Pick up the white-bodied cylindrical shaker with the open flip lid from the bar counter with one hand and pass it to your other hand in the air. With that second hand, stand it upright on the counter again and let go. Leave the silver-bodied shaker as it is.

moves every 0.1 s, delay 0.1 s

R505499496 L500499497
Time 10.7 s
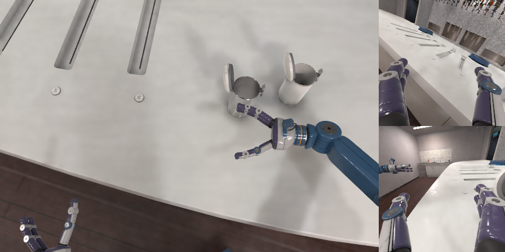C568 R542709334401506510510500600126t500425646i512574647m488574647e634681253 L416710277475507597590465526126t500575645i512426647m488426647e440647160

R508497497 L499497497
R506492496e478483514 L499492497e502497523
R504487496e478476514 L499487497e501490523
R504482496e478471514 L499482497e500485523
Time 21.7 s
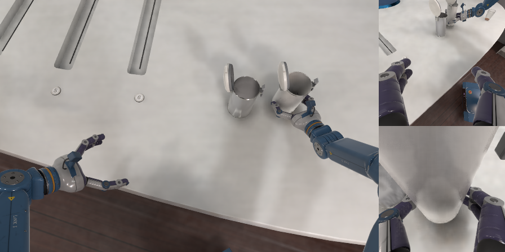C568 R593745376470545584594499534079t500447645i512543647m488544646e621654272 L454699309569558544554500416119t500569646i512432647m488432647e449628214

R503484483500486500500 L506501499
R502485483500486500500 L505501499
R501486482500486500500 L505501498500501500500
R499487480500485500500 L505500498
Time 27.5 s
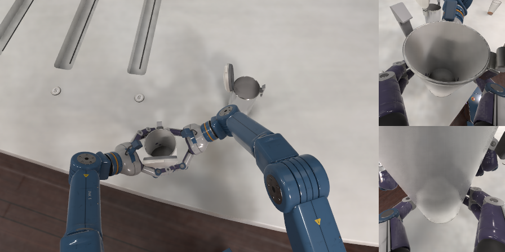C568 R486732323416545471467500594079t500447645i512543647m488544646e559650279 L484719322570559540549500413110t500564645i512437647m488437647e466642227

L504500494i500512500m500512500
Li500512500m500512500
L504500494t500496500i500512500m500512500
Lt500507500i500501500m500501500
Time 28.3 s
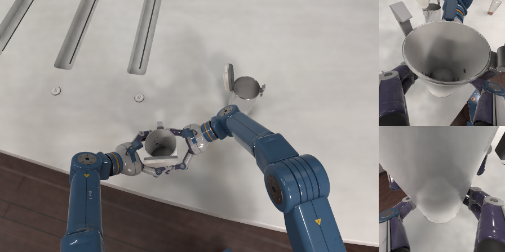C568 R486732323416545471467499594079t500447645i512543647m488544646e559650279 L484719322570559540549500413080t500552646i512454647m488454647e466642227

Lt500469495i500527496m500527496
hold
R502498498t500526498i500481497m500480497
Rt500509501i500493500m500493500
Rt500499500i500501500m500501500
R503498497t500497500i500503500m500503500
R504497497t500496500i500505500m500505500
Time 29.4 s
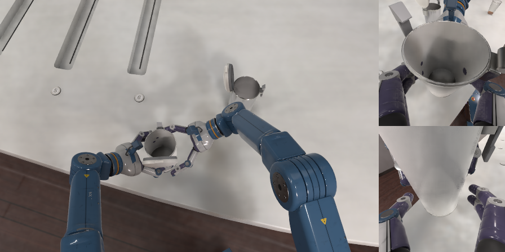C568 R491729325415545471467499594114t500432645i512563647m488563647e562649279 L484720322570559540549500413078t500551646i512455647m488455647e467642227

R541479511 L504529493
R537481510t500502500 L503535492499500498500
R528485507 L503531492499500498500
R520489504 L503520492
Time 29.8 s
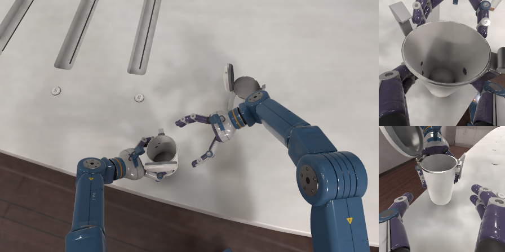C568 R506721330415544471467499594115t500433645i512565646m488565647e574645280 L485733321572558539549498413078t500551646i512455647m488455647e464651229

R513492501 L503512491499500499500
R508495499 L504506490
R504497499
L504501490499500499500
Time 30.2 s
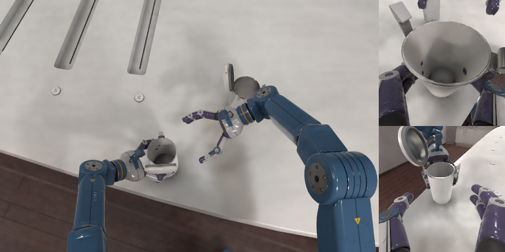C568 R511719331415544470467499594114t500434645i512565646m488565647e578644280 L484737322572557539549498413078t500551646i512455647m488455647e463656230

L504501491
hold
R502498497
hold
hold
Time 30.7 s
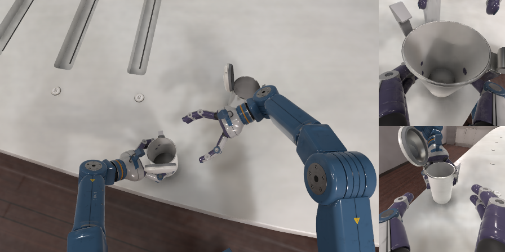C568 R510719332416545470467500594114t500434645i512565646m488565647e578644280 L484737322572557539549499413078t500551646i512455647m488455647e463657230

L504500489
L504500489
hold
hold
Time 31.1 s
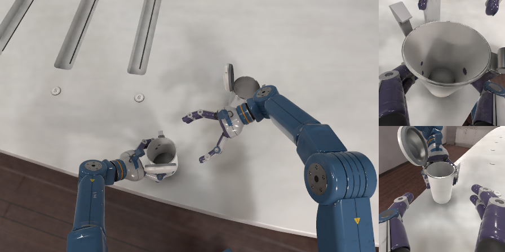C568 R510719332416545470467500594114t500434645i512565646m488565647e578644280 L484737322572557539549499413078t500551646i512455647m488455647e463656230

L505502490
L505505489
L504507489499500500500
L504507489
L504506490
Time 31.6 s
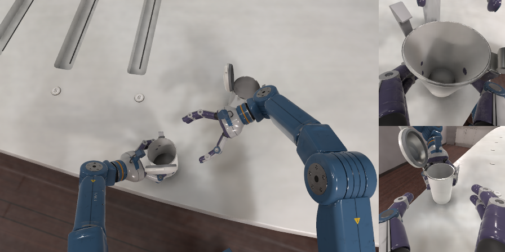C568 R510719332416545470467500594114t500434645i512565646m488565647e578644280 L484738322571558540549499413078t500551646i512455647m488455647e463657230

L505505490
L504505490
L504504489
L504505489
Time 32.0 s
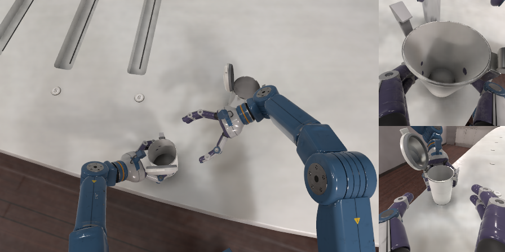C568 R511719332416545470467500594114t500434645i512565646m488565647e578644280 L484740322572558540549499413078t500551646i512455647m488455647e463658230

L504506489
L504502489
hold
L505503490
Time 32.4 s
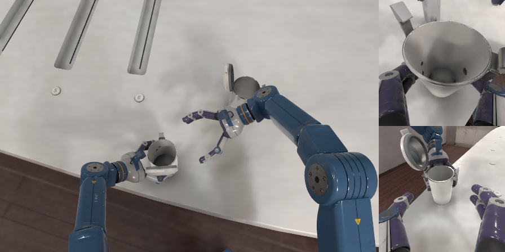C568 R511719331415545470467499594114t500434645i512565646m488565647e578644280 L484740322571558540549500413078t500551646i512456647m488456647e463659230

hold
hold
hold
L504502488t500473498i500522497m500522497
Lt500489500i500509500m500509500
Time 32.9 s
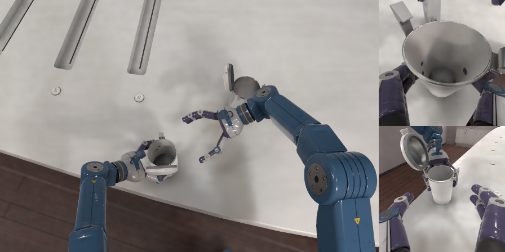C568 R510719332416545470467499594114t500434645i512565646m488565647e578644280 L484740322571558540549500413078t500551646i512456647m488456647e463658230

Lt500501500i500499500m500499500
L503501488t500503500i500497500m500497500
L498496486t500504500i500495500m500496500
L490490483t500513500i500484500m500484500
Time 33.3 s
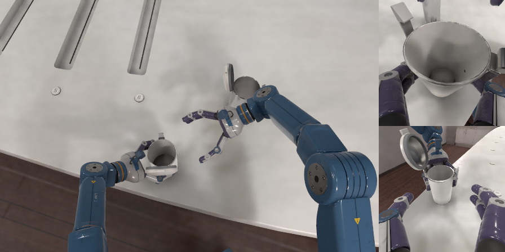C568 R511719332415544470467500594114t500434645i512565646m488565647e578644280 L484739322571558540549500413084t500554646i512453647m488453647e463658230

L480483479499500499500t500525498i500474500m500474500
L472477475t500519499i500481500m500481500
L472476475t500509500i500488499m500487499
L475479477i500495499
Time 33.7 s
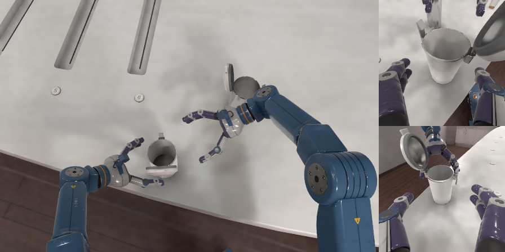C568 R511719332415544470467500594114t500434645i512565646m488565647e578644280 L473730316571557541549500413126t500576645i512430647m488430647e458649227

L482485481
L488489485499500500500m500499500
L494494489
L499497492
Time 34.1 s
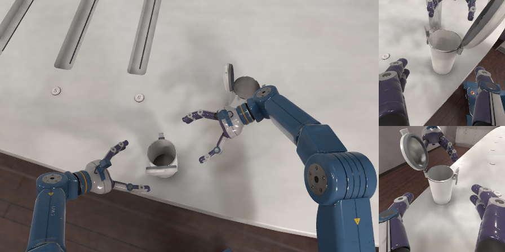C568 R510719332415544470467499594114t500434645i512565646m488565647e578644280 L464724311571557541550500413126t500575646i512426646m488426647e453642223

L501498495
hold
hold
hold
hold
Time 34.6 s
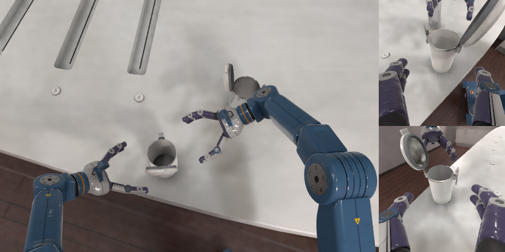C568 R511719332415545470467499594114t500434645i512565646m488565647e578644280 L464723310571558540549499413126t500575646i512426646m488426647e452641222

hold
L503500498
hold
hold
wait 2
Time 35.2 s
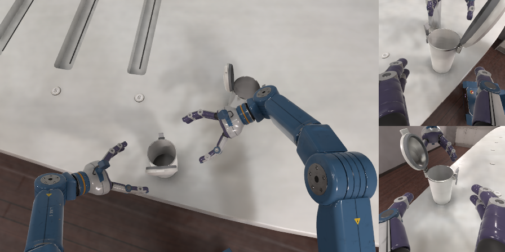C568 R511719332415545470467499594114t500434645i512565646m488565647e578644280 L464724310571558540549499413126t500575646i512426646m488426647e452642222

hold
hold
hold
hold
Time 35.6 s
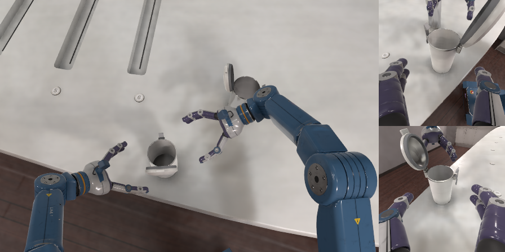C568 R511719331415545470467499594114t500434645i512565646m488565647e578644280 L464724310571558540549499413126t500575646i512426646m488426647e452642222

hold
hold
hold
hold
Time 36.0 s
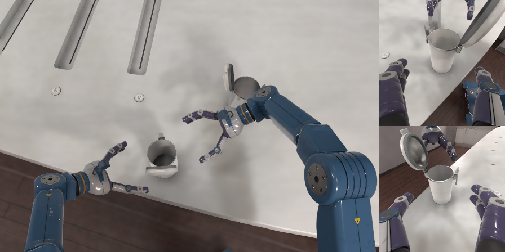C568 R511719332415545470467499594114t500434645i512565646m488565647e578644280 L464724310571558540549499413126t500575646i512426646m488426647e452642222

done
